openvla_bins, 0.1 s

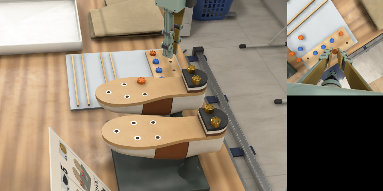R 87 -151 1493, -6 78 62, 56 -49 67, 19. Base. Camera 1737, 5 -78 -62

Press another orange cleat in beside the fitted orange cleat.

121 131 108 128 126 126 14 128 128 128
